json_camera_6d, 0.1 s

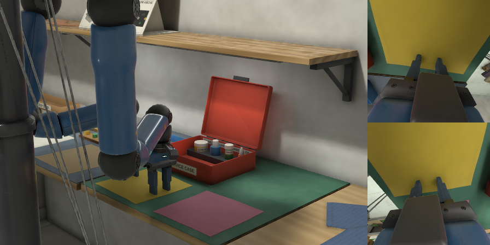R -72 199 1697, 0 97 26, 76 -17 63, 40. L -178 168 1815, 0 97 25, -76 16 -63, 39. Base. Camera 1425, 0 -97 -26
{"right": {"position": [-0.072, 0.199, 1.697], "rotation": [-0.651, -0.192, 0.734, 0.759, -0.170, 0.628], "gripper": 0.040}, "left": {"position": [-0.178, 0.168, 1.815], "rotation": [0.654, 0.193, -0.732, -0.757, 0.165, -0.633], "gripper": 0.039}, "base": [0.000, 0.000, 0.000]}

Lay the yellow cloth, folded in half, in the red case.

{"right": {"position": [-0.073, 0.202, 1.697], "rotation": [-0.651, -0.193, 0.734, 0.759, -0.170, 0.629], "gripper": 0.040}, "left": {"position": [-0.178, 0.170, 1.816], "rotation": [0.654, 0.193, -0.732, -0.757, 0.165, -0.632], "gripper": 0.040}, "base": [0.000, 0.000, 0.000]}
